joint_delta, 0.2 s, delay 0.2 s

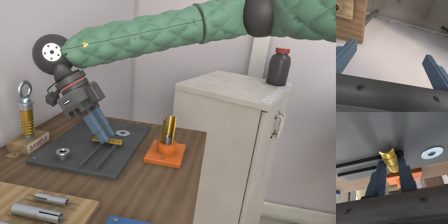R joints 89 53 -104 81 -71 106 30, 759 -458 23, -58 2 -82, -3 -100 0, 21. L joints 96 39 -87 89 94 -97 51, 867 189 238, 0 0 -100, 0 100 0, 110. Torso joints 560. Base. Camera 544 116 302, 12 -94 -33, -98 -16 9

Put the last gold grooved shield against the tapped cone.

R535541511576465459565495 L500502500503500501501500 T501 B500500500
